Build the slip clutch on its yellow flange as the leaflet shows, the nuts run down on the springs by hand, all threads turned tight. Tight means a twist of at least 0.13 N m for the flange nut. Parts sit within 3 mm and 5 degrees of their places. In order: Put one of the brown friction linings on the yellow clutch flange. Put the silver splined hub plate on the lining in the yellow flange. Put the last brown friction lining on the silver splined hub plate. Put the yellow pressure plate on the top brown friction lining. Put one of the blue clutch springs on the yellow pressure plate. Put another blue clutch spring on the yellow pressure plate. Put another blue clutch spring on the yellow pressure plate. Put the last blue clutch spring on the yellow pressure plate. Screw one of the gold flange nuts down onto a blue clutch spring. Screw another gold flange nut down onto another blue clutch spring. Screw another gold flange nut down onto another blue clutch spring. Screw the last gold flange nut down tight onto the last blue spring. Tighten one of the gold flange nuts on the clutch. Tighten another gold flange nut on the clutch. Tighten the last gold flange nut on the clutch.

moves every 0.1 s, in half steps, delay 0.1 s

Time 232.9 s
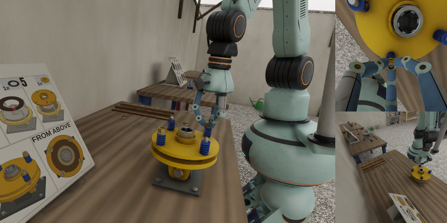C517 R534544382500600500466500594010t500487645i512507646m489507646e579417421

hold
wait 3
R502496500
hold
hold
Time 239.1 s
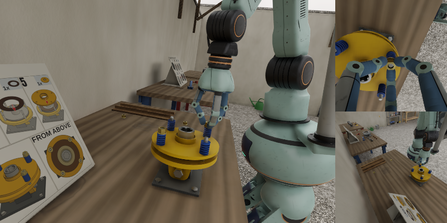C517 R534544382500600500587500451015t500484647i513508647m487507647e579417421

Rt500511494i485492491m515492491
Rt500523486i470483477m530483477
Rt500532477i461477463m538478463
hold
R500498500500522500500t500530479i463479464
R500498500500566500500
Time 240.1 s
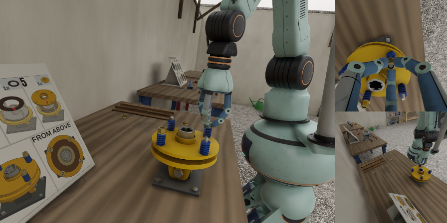C517 R534544382500600499530499405010t500486645i511507646m489507646e579417421

R502498500500610500500
R500498500500612500500
R502498500502610500500
R502498500502612500500
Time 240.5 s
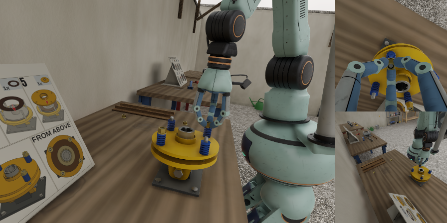C517 R534544382500600500449500414010t500486645i511507646m489507646e579417421

R502498500500612500500
R502498500500612500500
R502498500502612500500
R502498500502610500500
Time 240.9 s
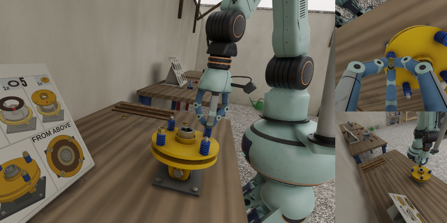C517 R534544382500600500402500482010t500487645i511507646m489507646e579417421

R502498500500612500500
R502498500500610500500
R502498500500612500500
R502496498500614500500
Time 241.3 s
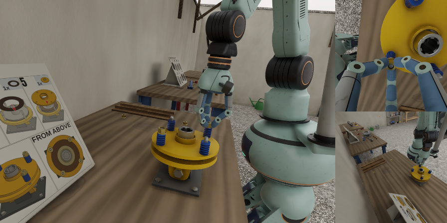C517 R534545382500600500421500561010t500487645i512506646m489507646e579417421

R502496498500612500500
R500496498500614500500
R500498498500592500500i460482464m534476465
R500496498500546500500
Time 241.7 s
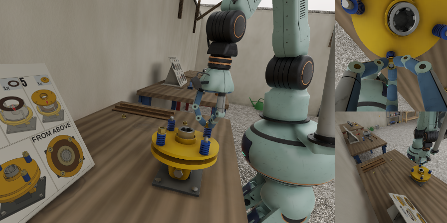C517 R534545382500600500492500600010t500487645i513505646m491508646e579417421

hold
hold
hold
Rt500517490i474489483m521484483
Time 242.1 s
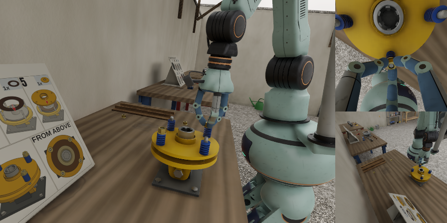C517 R534545382500600500504500600010t500487645i513505646m491508646e579417421

Rt500502499i497499499m502498499
Rt500498500i502501500m499501500
Rt500496500i503501500m497502500
Rt500491500i507504499m492504499
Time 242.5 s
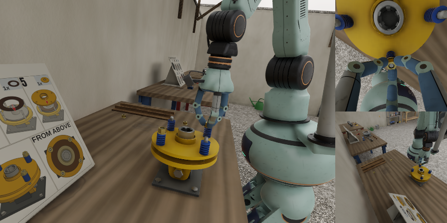C517 R534544382500600500504500600016t500484646i515507647m488510647e579417421

Rt500491500i507505499m490503499
Rt500495501i505505500m492502500
Ri502503501
R500492500t500500501m499500501
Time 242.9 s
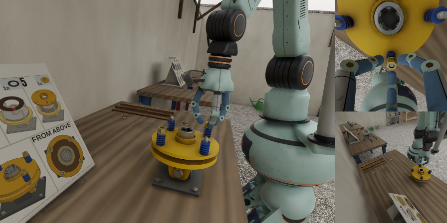C517 R534544382500600500504500600032t500476646i521511646m480513646e579417421

R500474500
R488462514500492502500i499500500
R463466543498478509500m500499500
R441480568496468513500
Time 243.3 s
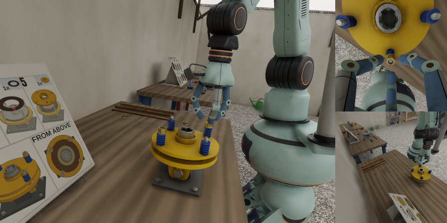C517 R532538384498600500499500600032t500476647i521512647m479513647e584416425

R428494585499466516500
R423504588502468520500
R421508590504468522500
R421512590508466521500
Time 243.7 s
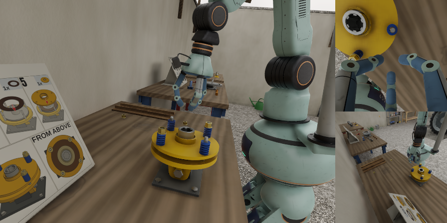C517 R516537402486599497474500597032t500476647i521512647m479512647e583416429

R421514590512462520500
R423518590515458517500
R425520589519456515500
R424524593522454510500
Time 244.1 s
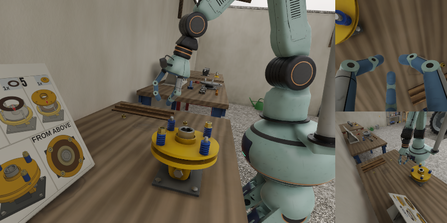C517 R498540422474596499447487584032t500476647i521512647m479512647e575419432

R426526593523452502500
R428530593522452496500
R430534594518454488500
R430536594513458483500
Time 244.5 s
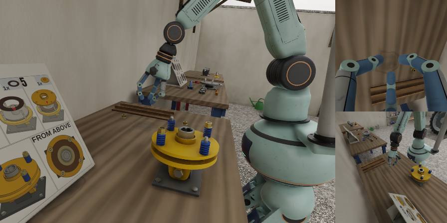C517 R482546442473596504422476557032t500476647i521512647m479512647e560427438

R430538596511460482500
R432540596507462480500
R434540594502466479500
R435542589499468482500
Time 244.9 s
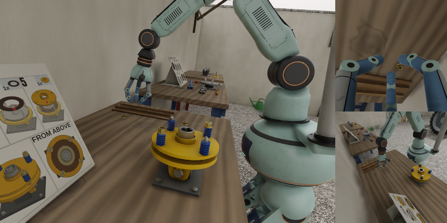C517 R467555463487599504406487530032t500476647i521512647m479512647e542443448

R440542582497470484500
R451538566497474486500
R468534545499478492500
R482522524500484498500
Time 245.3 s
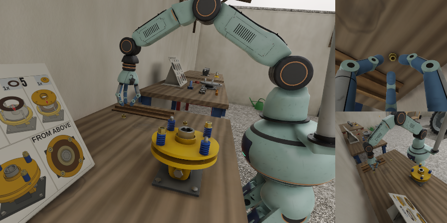C517 R456564480500600500400500509032t500476647i521512647m479512647e530463457

R491508508
hold
R500500500
hold
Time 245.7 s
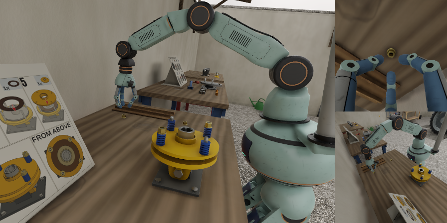C517 R454566481500600500400500504032t500476647i521512647m479512647e530465458

R500506500
R500518500500504500500
R498534500500506500500
R498546500500508500500
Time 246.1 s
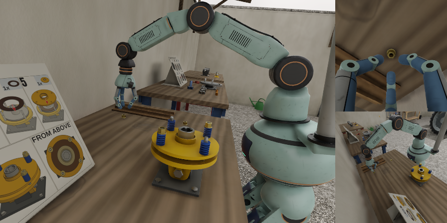C517 R454569481500600500400500506032t500476647i521512647m479512647e529468458

R498546500500506500500
R500538500
R500524500
hold
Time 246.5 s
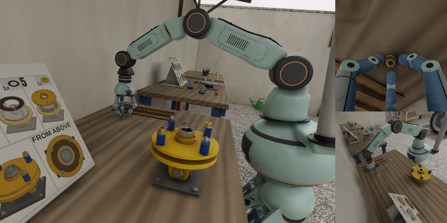C517 R454578482500600500400500509032t500476647i521512647m479512647e527472459

hold
hold
hold
R500500500t500506500i495497500m509495500
hold
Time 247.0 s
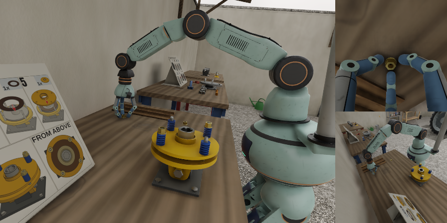C517 R454579482500600500400500509029t500477647i520512647m480511647e527472459

Rt500506500i495497500m505497500
Rt500506500i495497500m504498500
Rt500501499i498499499m502499499
Rt500505498i494496497m507496497
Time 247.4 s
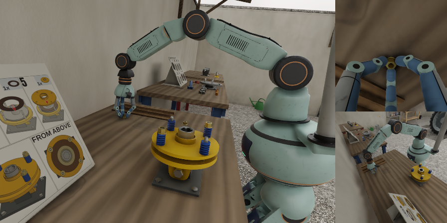C517 R454579482500600500400500509016t500484647i514508647m487508647e527472459

Rt500508496i489494494m512493494
Rt500510496i488493494m513492493
R500494500
R500480500i488494494
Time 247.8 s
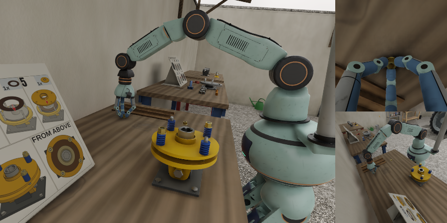C517 R454578482500600500400500509012t500486646i513507646m489506646e527472459

R500468500t500509496m512493493
R502466500m513493493
R500474500
R500486500t500510495i488493493
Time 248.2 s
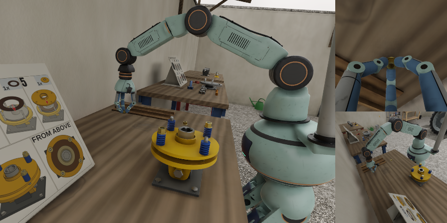C517 R454571482500600500400500509012t500486646i513507646m489506646e528468458

Ri487493493
R500500500
hold
R500498500500496500500
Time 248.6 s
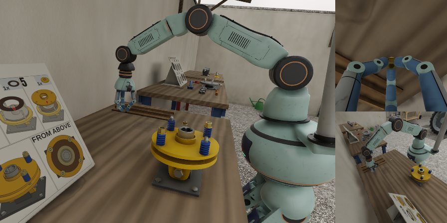C517 R454571482500600500400500509012t500486646i513507646m489506646e528468458

R502494498500486500500
R508486488501472504500
R516476475502458510500
R521468461505448513500
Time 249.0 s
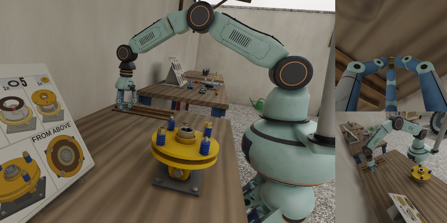C517 R456567478495600501402495483012t500486646i513507646m489507646e531462456

R527466450505444515500
R532464443505442515500
R538464440507440515500
R537466438511438514500
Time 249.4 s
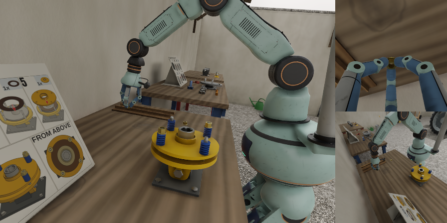C517 R464559465482598501420486442012t500486646i513507646m489507646e541445450

R537466436513440514500
R539466434513440514500
R539468436514442512500m514492492
R539468434516440509500
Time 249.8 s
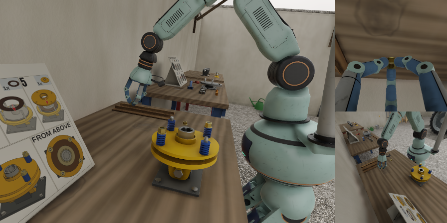C517 R471553453472596502450487414012t500486646i513507646m489506646e552433442

R538468432518440507500
R537470434517442503500
R539470434518440501500
R539470434518440501500
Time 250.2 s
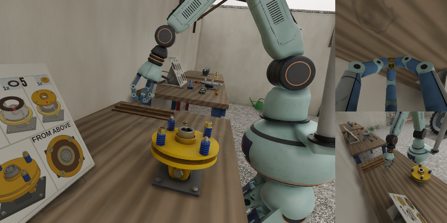C517 R479545438468595501494499400012t500486646i513507646m489506646e562425436

R538472432518440499500
R537474434517440495500
R536474432519440492500
R537474434517442491500
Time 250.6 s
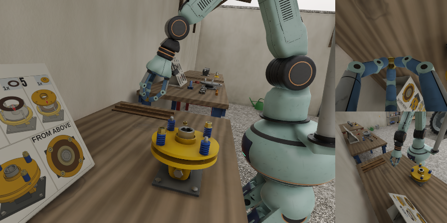C517 R488539423470595501540513409012t500486646i513507646m489506646e571420431

R536474432516440489500
R537476434514440487500
R535478435514442485500
R533480435511442484500
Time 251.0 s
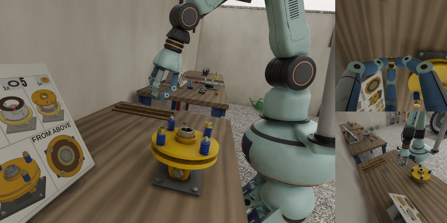C517 R496534408478598501577518438012t500486646i513507646m489506646e575418428

R535482437509440482500
R533484439507440482500
R530488442507440480500
R527494448505442483500
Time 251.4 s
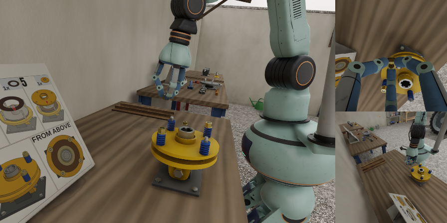C517 R504530395491600501598509480012t500486646i513507646m489506646e575419425

R521500458501444486500
R515504471500454488500
R507508484501466492500
R505510493499478496500
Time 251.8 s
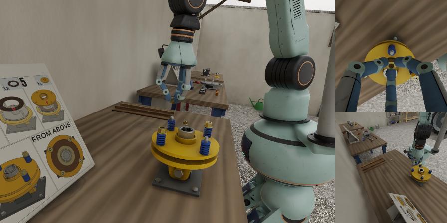C517 R508531388499600501599500515012t500486646i513507646m489506646e572420422

hold
hold
hold
R498518502
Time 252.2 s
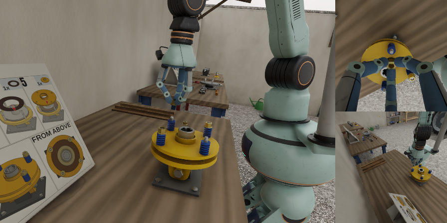C517 R508532387500600500598500519012t500486646i513507646m489506646e572420422

R499534504
R499534504
R498528502
R498522500
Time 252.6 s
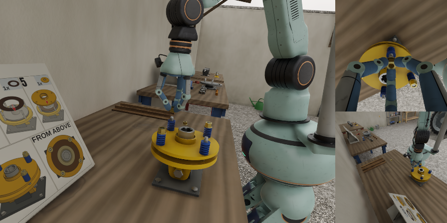C517 R508539388500600500598500519012t500486646i513507646m489506646e569422420

R500518500
R500516500
R500516500
hold
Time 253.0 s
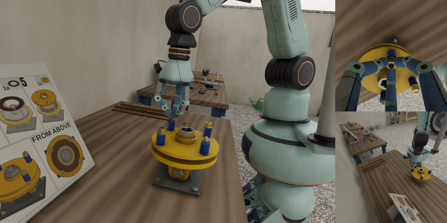C517 R508543388500600500598500519012t500486646i513507646m489507646e567423420

R500502500
hold
hold
R500500500500546502500
R500500500500592502500
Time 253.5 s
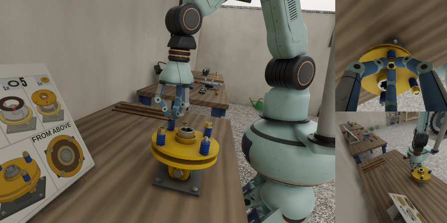C517 R508543388500600500599500515012t500486646i513507646m489507646e567423420

R500500500500606500500
R500500502500608500500
R500500502500608500500
R500500500500608500500
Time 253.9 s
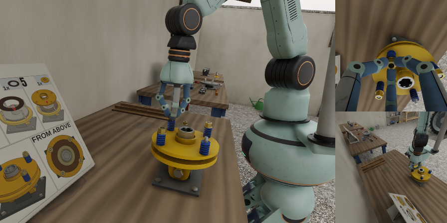C517 R508543388499600500573500431012t500486646i513507646m489507646e567423420

R500500500500610500500
R502500500500610502500i487495493
R502502500500608502500
R502500500500608500500
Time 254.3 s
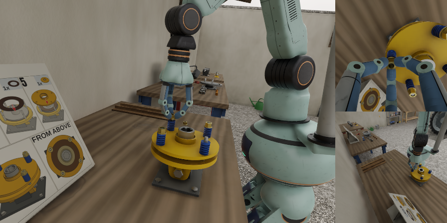C517 R508543388499600500498500400012t500486646i513507646m489506646e567423420

R502500500500608500500
R502502500500610500500
R502500500500610500500
R500500500500610500500
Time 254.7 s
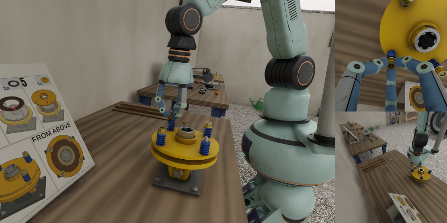C517 R508543389499600500433500426012t500486646i513507646m489507646e567423420

R500500498500610500500
R502500498500606500500
R500500498500608502500
R500500498500608502500
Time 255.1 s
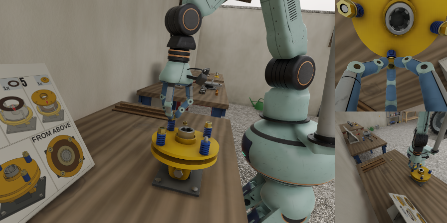C517 R508543389500600501400500500012t500486646i513507646m489507646e566423419

R500500498500608502500
R500500498500610500500
R500500498498610500500
R498500498500610502500
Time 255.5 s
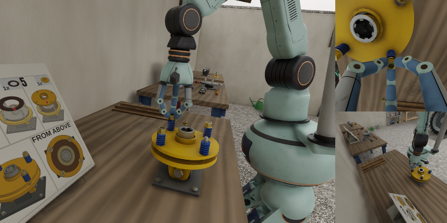C517 R508543389500600501432500574012t500486646i513508646m489507646e566423420

R498500498500608502500i488494494
R498500498500608502500
R498500500500608500500
R498502500500608500500
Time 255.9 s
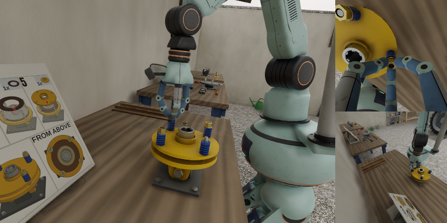C517 R508543388500600500508500600012t500486646i513508646m489507646e566423420

R498502500500610502500
R498500500500600502500
R498500500500564500500
hold
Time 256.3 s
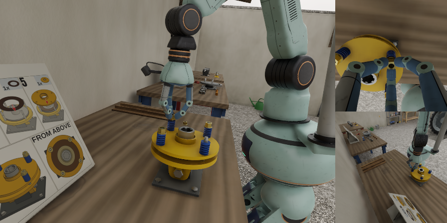C517 R508543388500600500574500567012t500486646i513508646m489507646e566423420

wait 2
Rt500505498i494497497m507495496
Rt500501500i499500500m501500500
R498500502500500500500t500498500i502501500m498501500
Rt500496500i504502500m497502500
hold
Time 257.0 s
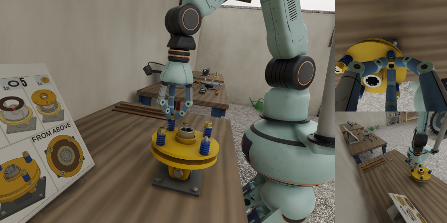C517 R508543389500600500577500564016t500484646i514508646m487508647e566423420

Ri502501500m498501500
hold
Rt500499500m497501500
R500500500500474500500i501500500
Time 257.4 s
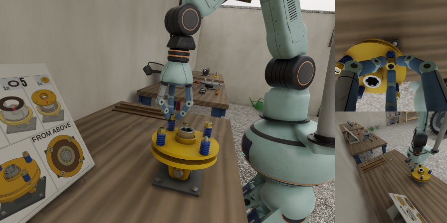C517 R508543389500600500577500564021t500482646i517510646m484509647e566423420

R500500500500428500500t500498500
R500500498500396500500
R500500498500386500500
R500500500500386500500
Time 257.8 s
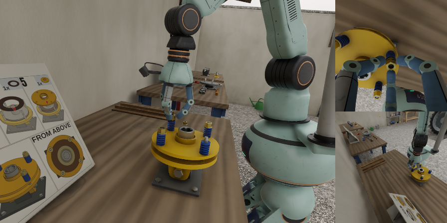C517 R508543388500600500519500598024t500480646i517510646m482510647e566423420

R500500500498384500500
R500500500498384498500
R500500500500386498500
R500500500500386500500
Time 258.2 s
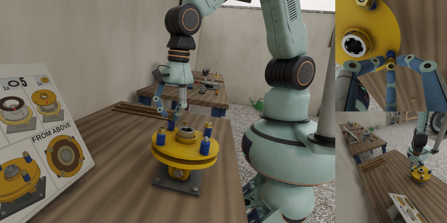C517 R508543388500600500437500577024t500480646i517510646m482510647e566423420

R500500500500388500500
R500500500500388500500
R500500500500384498500
R500500500500384498500
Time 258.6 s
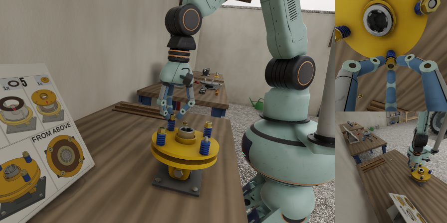C517 R508543388500600500400500502024t500480646i517510646m482510647e566423420

R500502500498386500500
R500502500498386500500
R500500500500384500500
R500498500500384500500
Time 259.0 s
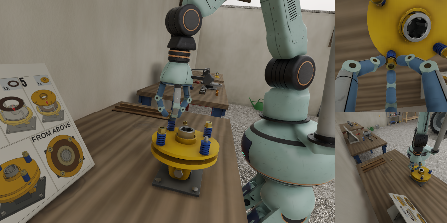C517 R508543388500600500435499424024t500480646i517510646m482510647e566423420

R500500500500386498500
R500500500500386498500
R500500500500386500500
R500500500500386500500
